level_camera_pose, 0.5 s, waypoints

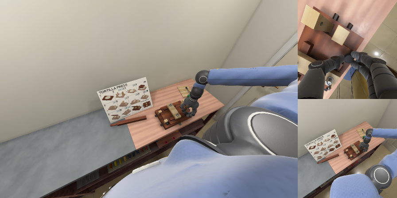R 321 728 474, 1 100 0, 80 -1 -60, 15, tips 0 -18 176, 15 19 178, -15 20 178. Base. Head -30 49. Camera 1702, 0 75 66, 100 0 0
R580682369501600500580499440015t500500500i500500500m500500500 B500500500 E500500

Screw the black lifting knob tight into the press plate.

R581682369500600499561499421001t500517493i500485495m500483494
